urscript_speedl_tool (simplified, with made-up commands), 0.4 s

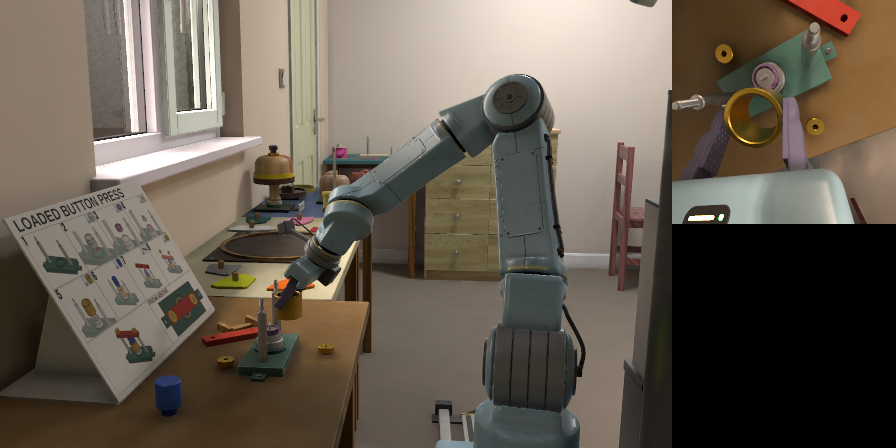R -78 370 1223, -53 82 22, 38 0 93, 50. Camera 491, 0 19 98, 100 1 0

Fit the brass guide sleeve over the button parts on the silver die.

speedl(in_tool([0.052, -0.004, 0.090, 0.21, 0.00, -0.29]), a=5)
rq_move(113)
